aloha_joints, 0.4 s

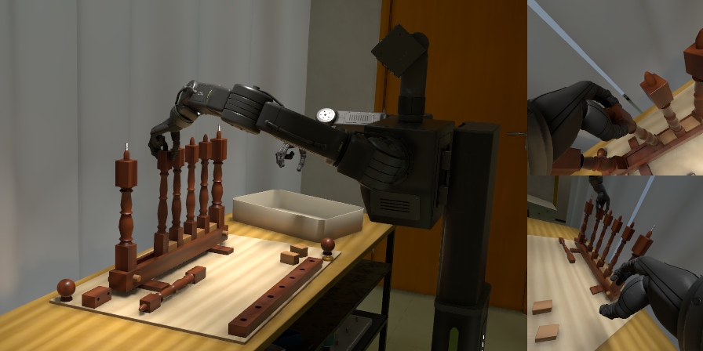R joints 104 83 -105 93 137 -55 -39, 494 -359 274, -1 40 -92, 77 59 24, 45, tips 13 11 105, 20 68 106, 5 68 106, -8 34 56, -18 33 50. L joints 112 19 -109 68 83 -58 56, 691 74 343, 7 -7 -99, -100 -1 -7, 26, tips 13 -18 104, 20 -56 106, 5 -56 105, -8 -36 47, -18 -35 43. Torso joints 747. Base. Camera -297 1685 658, 39 -90 -19, -91 -40 4
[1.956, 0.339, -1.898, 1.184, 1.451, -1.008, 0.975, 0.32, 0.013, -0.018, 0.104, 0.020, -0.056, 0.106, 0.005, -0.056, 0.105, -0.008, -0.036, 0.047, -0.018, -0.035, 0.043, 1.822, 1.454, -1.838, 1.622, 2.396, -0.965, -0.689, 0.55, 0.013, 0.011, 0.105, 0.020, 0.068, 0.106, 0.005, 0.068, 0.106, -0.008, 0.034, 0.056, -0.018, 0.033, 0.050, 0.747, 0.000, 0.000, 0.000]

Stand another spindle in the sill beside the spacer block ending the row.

[1.929, 0.311, -1.883, 1.104, 1.486, -1.016, 0.913, 0.13, 0.013, -0.031, 0.101, 0.020, -0.051, 0.104, 0.005, -0.050, 0.103, -0.008, -0.036, 0.046, -0.018, -0.035, 0.043, 1.823, 1.455, -1.838, 1.622, 2.397, -0.966, -0.689, 0.55, 0.013, 0.011, 0.105, 0.020, 0.068, 0.106, 0.005, 0.068, 0.106, -0.008, 0.034, 0.055, -0.018, 0.033, 0.050, 0.747, 0.000, 0.000, 0.000]
